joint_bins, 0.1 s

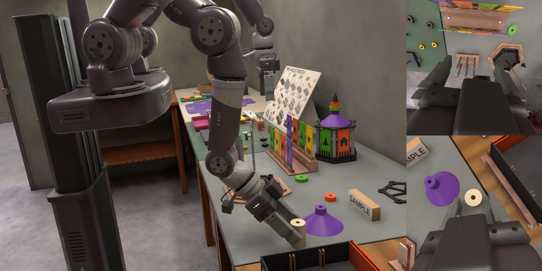R joints 16 45 76 69 0 -52 0, 413 -288 40, 64 -18 -75, -27 -96 0, 60. L joints 3 32 15 100 0 32 -3, 459 211 256, 0 0 -100, 0 -100 0, 94. Torso joints 855. Base. Camera 250 -988 475, -2 96 -27, 99 -1 -11

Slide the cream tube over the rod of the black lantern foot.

129 128 128 128 127 128 128 163 128 128 128 128 128 128 128 255 128 128 128 128
